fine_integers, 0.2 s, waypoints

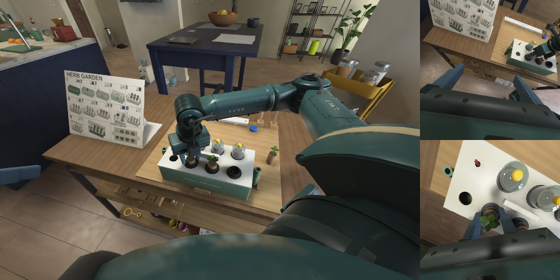R 415 -190 126, 17 -2 -99, -19 -98 -1, 39. L 429 149 319, 50 -51 -70, -71 -71 1, 110. Base. Head -35 44. Camera 97 -47 533, 59 -42 -69, -58 -82 0
41475,-18972,12584,31115,-3071,2710,3873,42867,14894,31906,24506,-10110,10168,11000,0,0,0,-6129,7598

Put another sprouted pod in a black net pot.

41519,-18995,14818,31129,-3064,2731,3675,42878,14890,31915,24507,-10110,10169,11000,2,1,0,-6124,7598
